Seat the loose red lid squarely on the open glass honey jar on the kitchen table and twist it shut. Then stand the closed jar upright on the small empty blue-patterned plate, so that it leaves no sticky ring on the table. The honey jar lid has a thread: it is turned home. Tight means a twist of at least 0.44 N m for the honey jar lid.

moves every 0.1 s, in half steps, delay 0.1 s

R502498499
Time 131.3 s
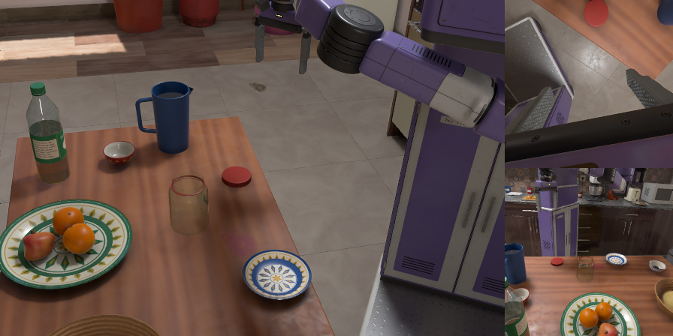C535 R528662595500600501413500549110e555609514

R498498497500494500500
R493500493500482500500
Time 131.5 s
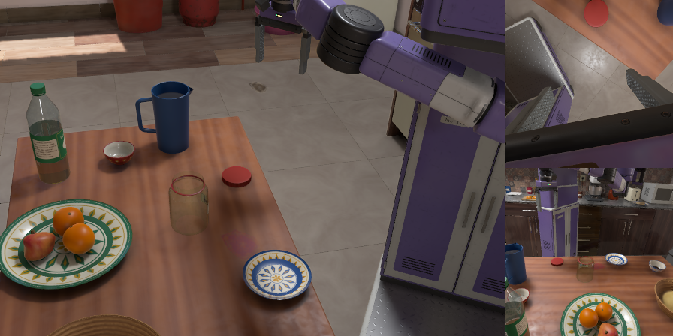C535 R528663594500600501413500549110e555609514

R484506486500468500500
R474512481500454500500
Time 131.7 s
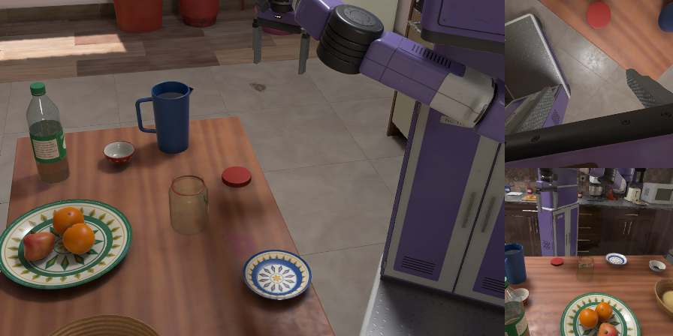C535 R526663593500600501407500537110e554609513

R468520476500444500500
R465528472500438500500
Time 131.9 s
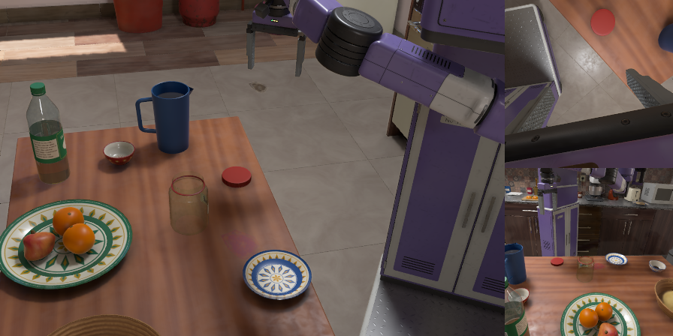C535 R522666590500600501401500516110e553610511

R464534473500434500500
R464540473500434500500
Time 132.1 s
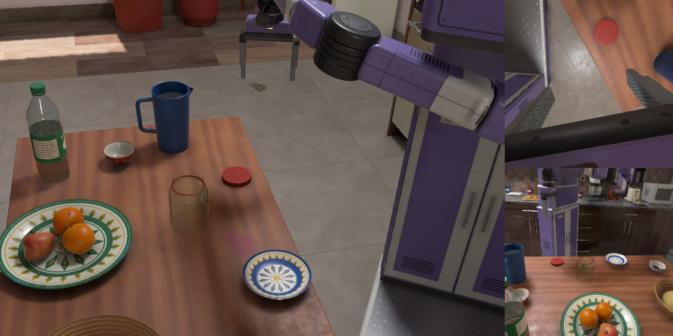C535 R518670587500600501400500491110e552611509

R463546472500434500500
R463552472500434500500
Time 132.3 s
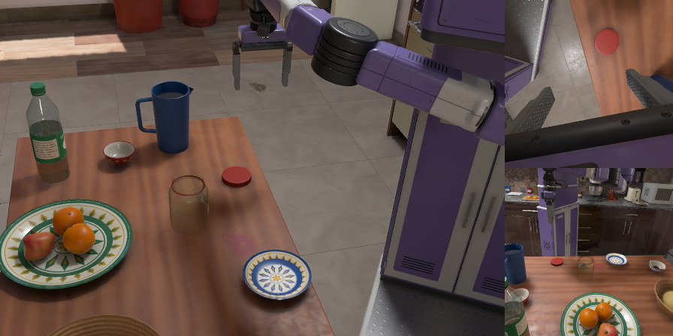C535 R513675584500600501406501466110e551614507

R464556473498436501500
R464560473498436501497
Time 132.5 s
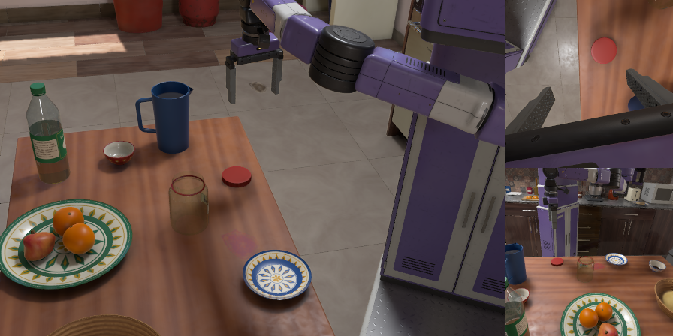C535 R510680582500600501414501449110e551615507

R467558474500438500500
R469558475500444500494
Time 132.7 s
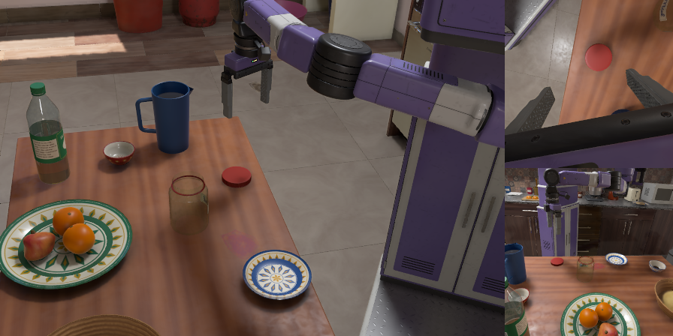C535 R506687579500600500429500430110e550619506

R476546482499456503500
R485532488498470501500
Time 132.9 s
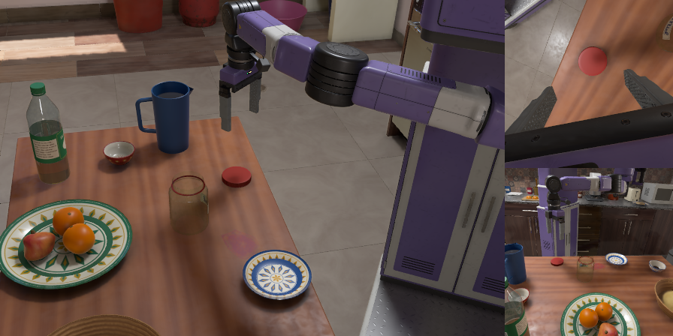C535 R503694576500600500444500417104e549622505

R491514494500484500500
hold
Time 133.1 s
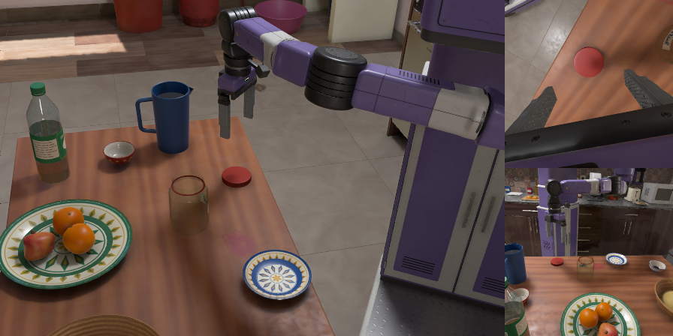C535 R501697575500600500453500412104e549625505

R502498499
hold
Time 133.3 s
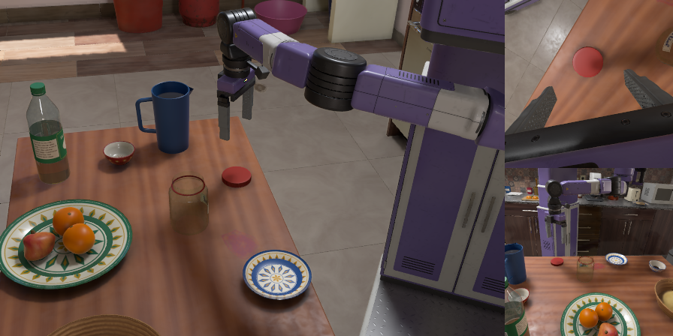C535 R501697575500600500454500411104e549625505

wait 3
R504494500
hold
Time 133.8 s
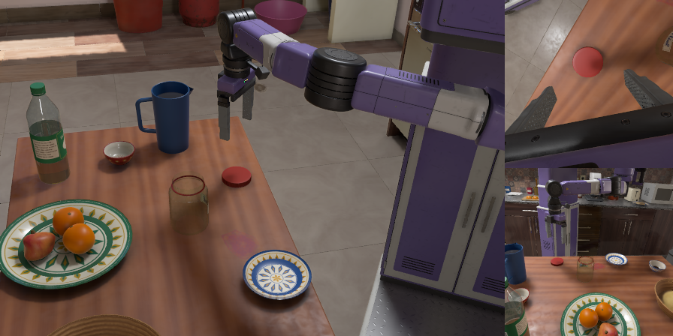C535 R501697575500600500453500412104e549625504

hold
R502498499500498500500
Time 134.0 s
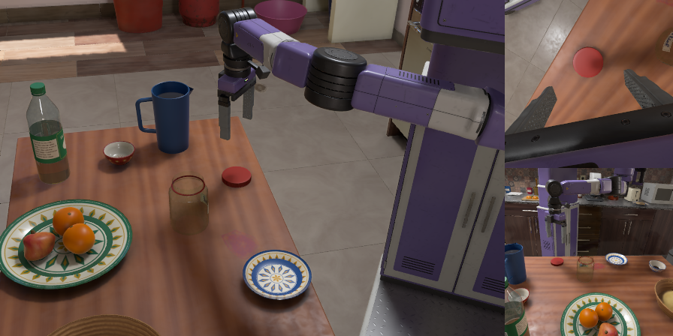C535 R501697575500600500453500412104e549624504

R503510501500490500500
R504528500500480500500
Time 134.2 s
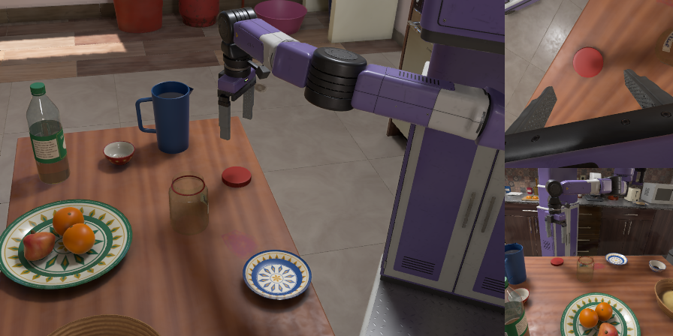C535 R501697575500600500454500411104e549624504

R504552500500468500500
R503568501501458502500
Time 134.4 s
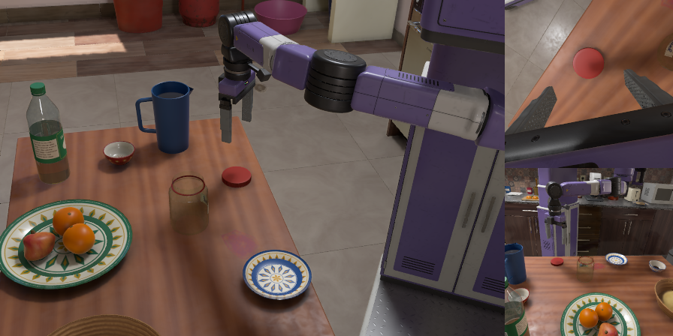C535 R501700575500600500460500408104e548626504

R503582501501450502500
R504588500500450500500
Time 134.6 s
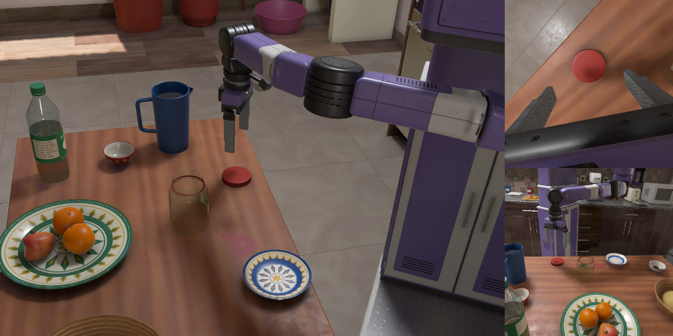C535 R502708575500600500476500403104e548630504

R504588500500464500500
R503580501501480502500
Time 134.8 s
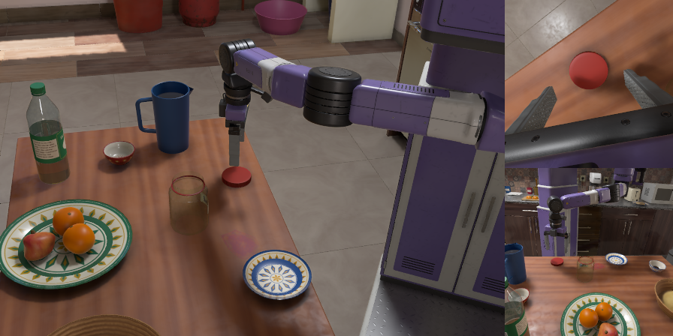C535 R502718575500600500495500400104e548635505

R503564501501492502500
R502546499
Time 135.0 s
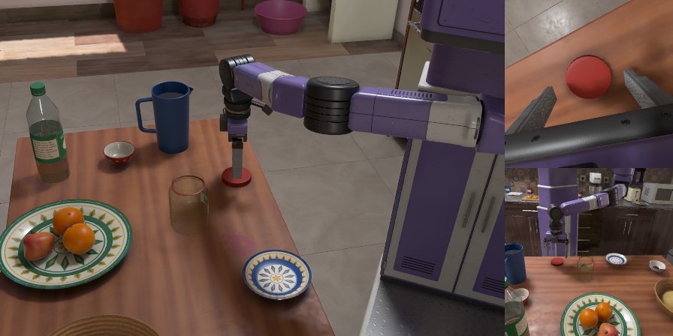C535 R502727575500600500503500400104e549641506

R500532500
R502522499
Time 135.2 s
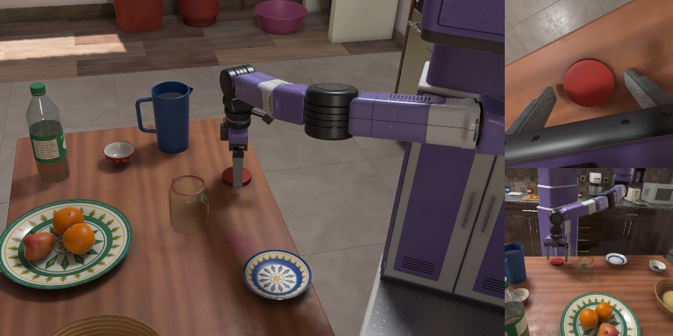C535 R502734575500600500504500400104e549645507

R503510501500500500500
hold
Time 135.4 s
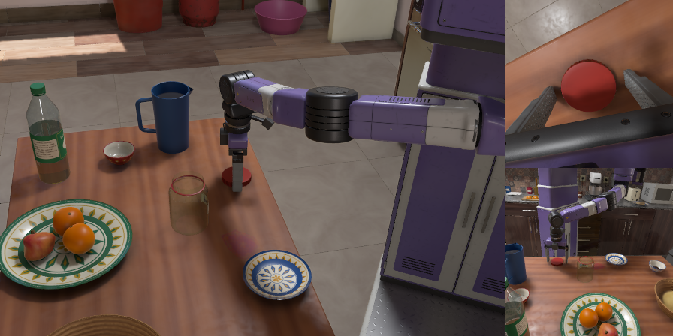C535 R502736575500600500504500400104e550646508

hold
hold
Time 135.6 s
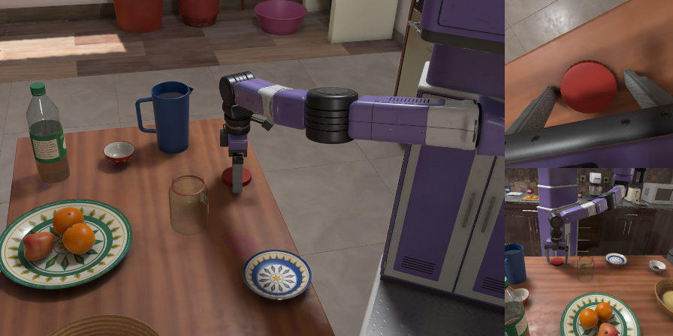C535 R502737575500600500504500400104e550646508

R502494499
R502490499500500500460
R502492499500500500460
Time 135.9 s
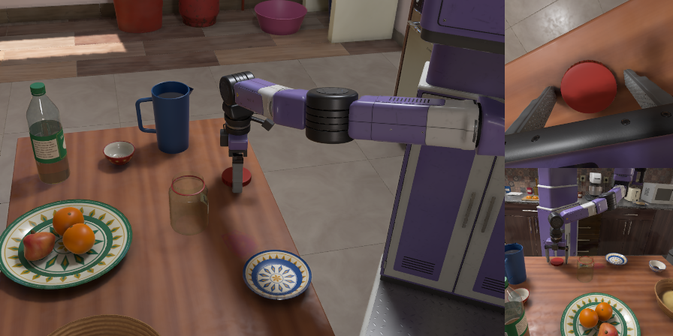C535 R502736575500600500504500400104e550646508

R502496499500500500460
R502496499500500500460
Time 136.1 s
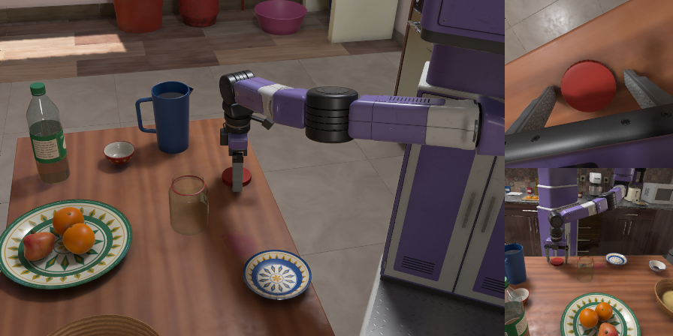C535 R502736575500600500504500400095e549645508

R500496500500500500460
R501496502500500500490
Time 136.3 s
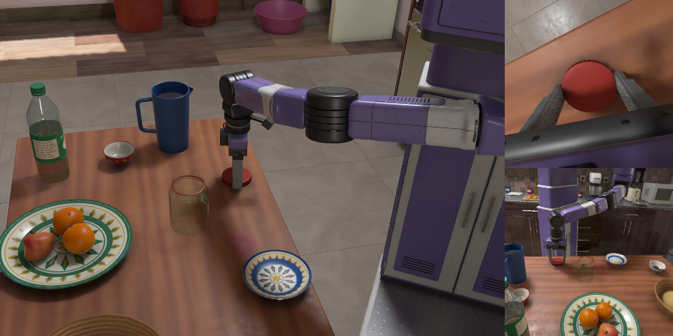C535 R502736575500600500504500400077e549645508

R503494501500500500490
R501480497500498500490
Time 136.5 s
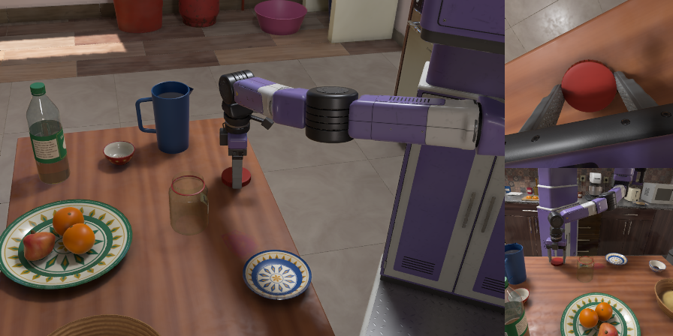C535 R502736575500600500504500400077e549645508

R497462492501496502500
R490442480500484500500
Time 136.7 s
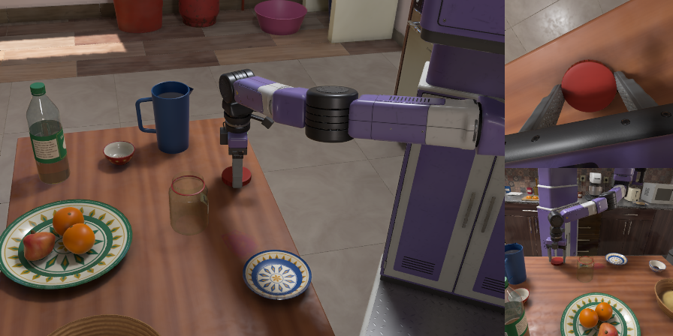C535 R502733575500600500505500400077e549643506

R481426463500472500500
R473418451500464500500
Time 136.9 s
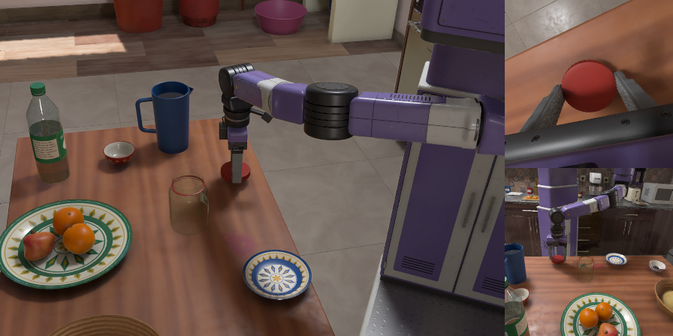C535 R501728573500600500510500401077e548641505

R468416442499458498500
R465418439499454498500
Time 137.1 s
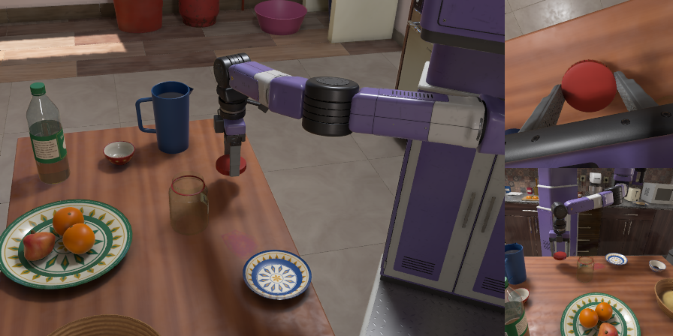C535 R498720568500600500523501403077e547636499

R463420436500452500500
R461428432498448501500
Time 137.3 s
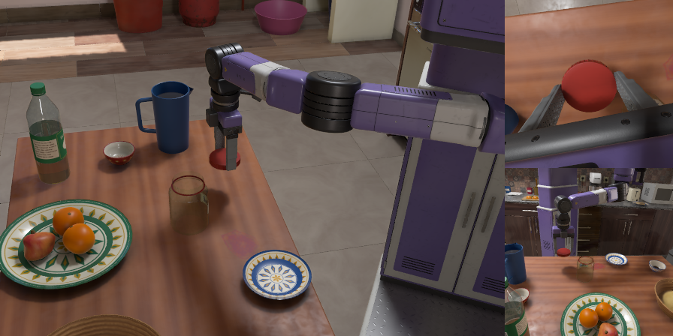C535 R493709559500600500544500410077e546628492

R459434429500442500500
R457448426500438500500
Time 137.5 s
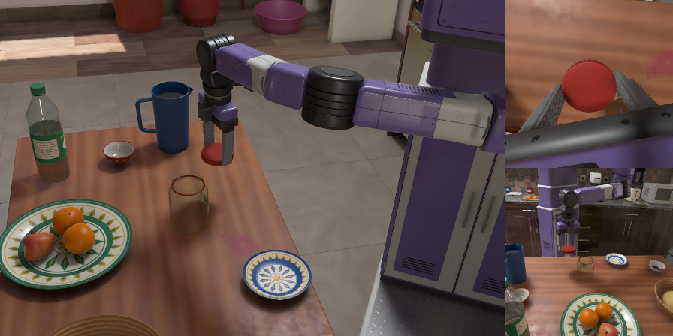C535 R489703554500600500558500418077e546626490

R456460424500436500500
R460474431497440499500
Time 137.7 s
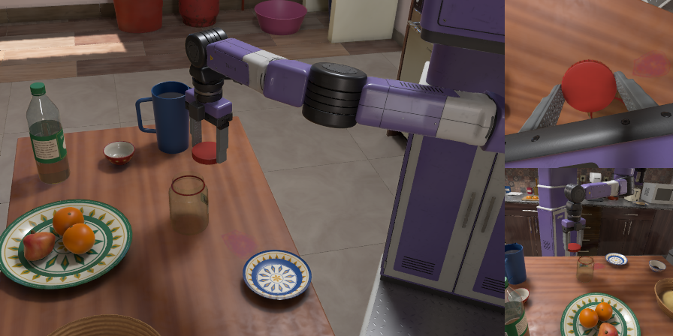C535 R483696543500600501579500439077e546622485

R465484442498448501500
R476494459500462500500
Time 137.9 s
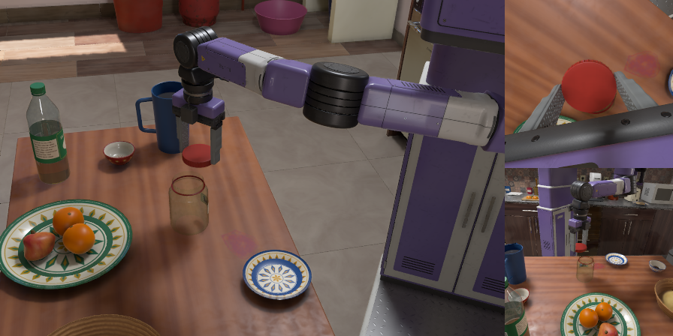C535 R479694536500600500591500458077e546622484

R486496471500474500500
R494498487
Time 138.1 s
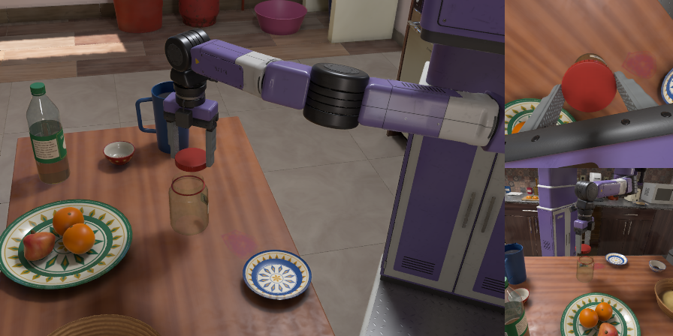C535 R476693532500600500596500470077e546622483

hold
R503498501
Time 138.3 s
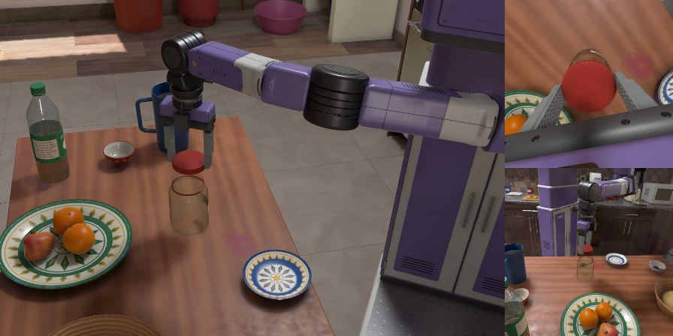C535 R475693531500600500596500473077e546622483

hold
R502498499500498500500
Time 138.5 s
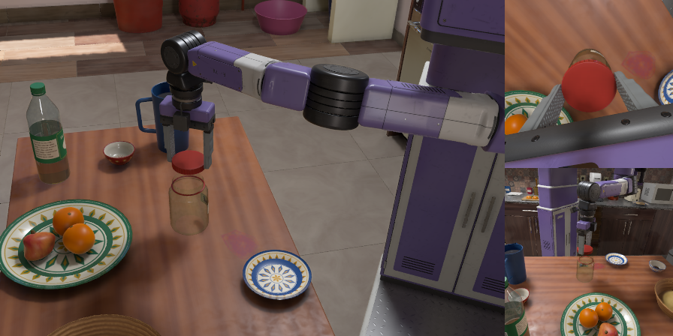C535 R476694531500600500596500473077e546622483

R500506493
R500516488500496500500
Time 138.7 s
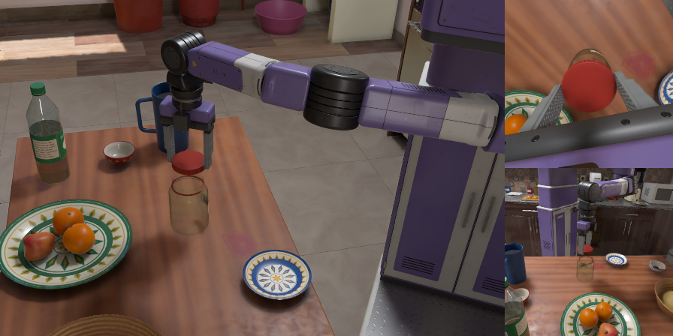C535 R475694530500600500597500474077e546623483

R500522488500492500500
R500522493501490502500
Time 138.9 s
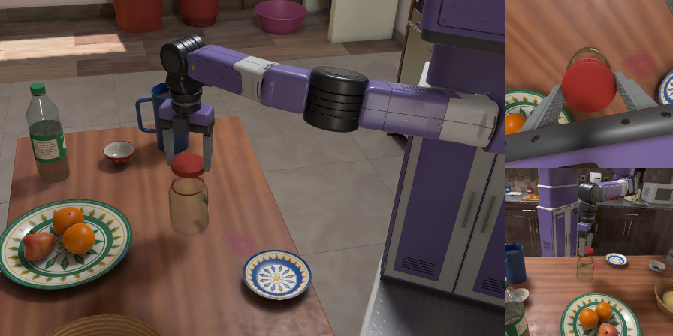C535 R475696529500600500597500476077e546624482

R501518497501486502500
R502514499500482500500
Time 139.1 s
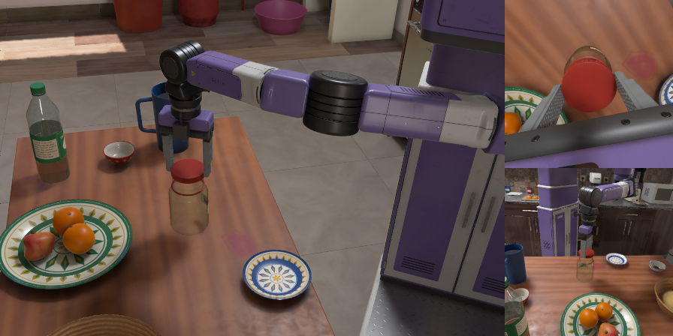C535 R475699528500600500598500479077e546625481

R502512499500478500500
R502508499500476500500
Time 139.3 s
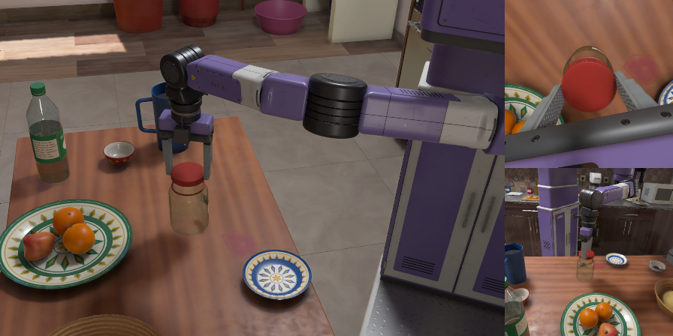C535 R475701528500600500599500488077e546626481

R502506499500474500500
R503504501500474500500
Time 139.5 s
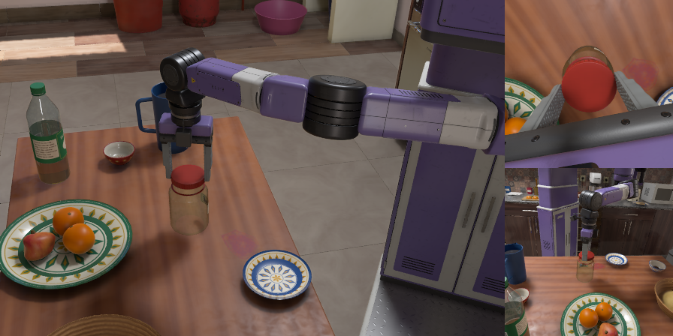C535 R475702528500600500600500498077e546626481

R503504501500474500500
R502508499500472500500
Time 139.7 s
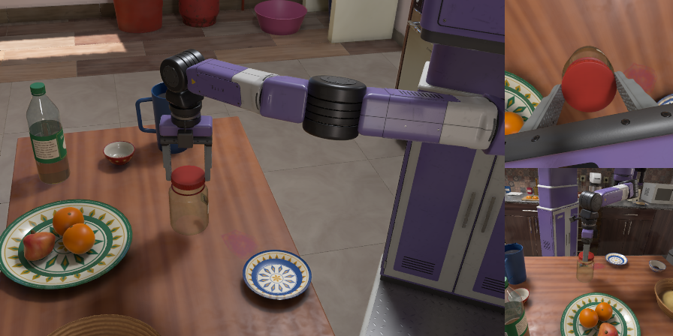C535 R475702528500600501600500508077e546626481

R503510498499472498500
R503504501499474498500
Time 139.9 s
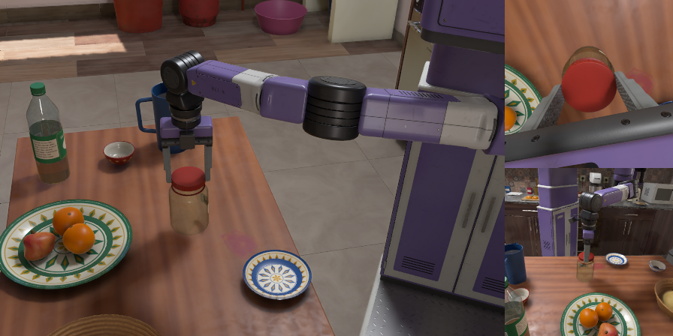C535 R475704528500600501599500516077e546627481

R503500501500478500500
R502500499498482501500
